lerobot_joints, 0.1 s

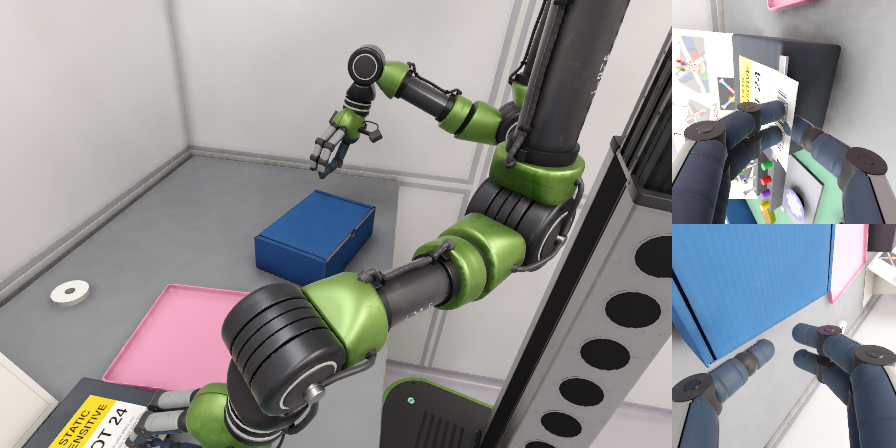R joints -13 -5 118 2 -104 -67, 450 -42 155, 21 69 -70, 3 71 70, 14, tips 0 -16 146, 12 15 147, -12 14 146. L joints 63 -11 108 11 -87 -48, 357 533 83, 79 21 -57, -56 -14 -82, 0, tips 0 8 144, 12 -8 146, -12 -8 147. Torso joints 752. Base. Camera 108 674 512, 33 -78 -53, -91 -42 6
{"right_j1.pos": -13.1, "right_j2.pos": -5.4, "right_j3.pos": 117.9, "right_j4.pos": 2.2, "right_j5.pos": -103.9, "right_j6.pos": -66.8, "right_grip.pos": 11, "right_thumb_x.pos": 0.0, "right_thumb_y.pos": -16.2, "right_thumb_z.pos": 145.6, "right_index_x.pos": 11.5, "right_index_y.pos": 14.9, "right_index_z.pos": 146.7, "right_middle_x.pos": -11.5, "right_middle_y.pos": 14.3, "right_middle_z.pos": 146.2, "left_j1.pos": 63.4, "left_j2.pos": -11.3, "left_j3.pos": 108.0, "left_j4.pos": 11.2, "left_j5.pos": -86.6, "left_j6.pos": -48.4, "left_grip.pos": 0, "left_thumb_x.pos": 0.0, "left_thumb_y.pos": 8.2, "left_thumb_z.pos": 144.4, "left_index_x.pos": 11.5, "left_index_y.pos": -7.5, "left_index_z.pos": 146.1, "left_middle_x.pos": -11.5, "left_middle_y.pos": -7.6, "left_middle_z.pos": 146.8, "t1.pos": 751.8, "forward.pos": 0.0, "left.pos": 0.0, "turn_left.pos": 0.0}

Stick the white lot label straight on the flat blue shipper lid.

{"right_j1.pos": -13.1, "right_j2.pos": -5.4, "right_j3.pos": 117.9, "right_j4.pos": 2.2, "right_j5.pos": -103.8, "right_j6.pos": -66.8, "right_grip.pos": 11, "right_thumb_x.pos": 0.0, "right_thumb_y.pos": -16.5, "right_thumb_z.pos": 145.2, "right_index_x.pos": 11.5, "right_index_y.pos": 14.8, "right_index_z.pos": 146.7, "right_middle_x.pos": -11.5, "right_middle_y.pos": 14.6, "right_middle_z.pos": 146.3, "left_j1.pos": 63.4, "left_j2.pos": -11.3, "left_j3.pos": 108.0, "left_j4.pos": 11.1, "left_j5.pos": -86.7, "left_j6.pos": -48.4, "left_grip.pos": 0, "left_thumb_x.pos": 0.0, "left_thumb_y.pos": -0.3, "left_thumb_z.pos": 140.9, "left_index_x.pos": 11.5, "left_index_y.pos": 0.4, "left_index_z.pos": 143.1, "left_middle_x.pos": -11.5, "left_middle_y.pos": 1.4, "left_middle_z.pos": 142.8, "t1.pos": 751.7, "forward.pos": -0.1, "left.pos": 0.0, "turn_left.pos": 0.0}
